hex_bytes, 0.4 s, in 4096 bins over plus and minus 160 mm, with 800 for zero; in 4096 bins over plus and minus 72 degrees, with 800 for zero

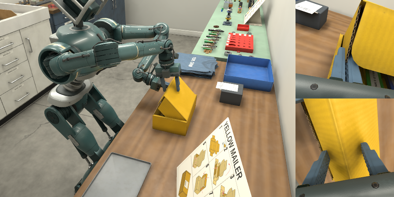R 111 581 985, 19 98 -7, 92 -20 -32, 57. L 143 639 1089, 93 21 -29, -29 -5 -96, 2. Base. Camera 746, 0 54 84, 100 0 0

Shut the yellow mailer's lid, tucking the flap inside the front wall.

7FA82A82D72C7FE7F99E3800800800800800800FF6800800800
